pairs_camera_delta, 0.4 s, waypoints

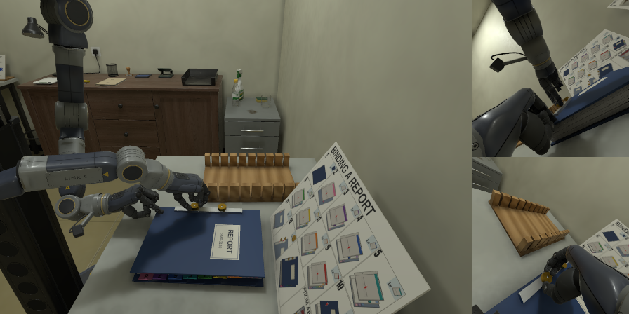R -122 138 791, 14 82 55, 86 -38 35, 17, tips 14 31 123, 24 63 125, 6 62 124, -10 43 56, -22 41 51. L -224 158 794, 80 45 38, -57 76 30, 0, tips 21 -44 80, 17 -48 125, 6 -43 74, -10 -40 66, -22 -39 60. Base. Camera 561, 1 -88 -48

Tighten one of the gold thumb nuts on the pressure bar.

R: position x=+1 y=+1 z=+1 rotation rx=-0.3 ry=+9.6 rz=+5.5 grip=-15 thumb thumb_x=+7 thumb_y=+25 thumb_z=-10 index index_x=-2 index_y=-11 index_z=-4 middle middle_x=+0 middle_y=-11 middle_z=-5 ring ring_x=+0 ring_y=+0 ring_z=+0 little little_x=+0 little_y=+0 little_z=+0 | L: position x=+1 y=+5 z=+6 rotation rx=+0.4 ry=-0.5 rz=+0.8 thumb thumb_x=+0 thumb_y=+0 thumb_z=+0 index index_x=+4 index_y=+17 index_z=-8 middle middle_x=+0 middle_y=+0 middle_z=+0 ring ring_x=+0 ring_y=+0 ring_z=+0 little little_x=+0 little_y=+0 little_z=+0 | base forward=+0 left=+0 turn_left=+0.0
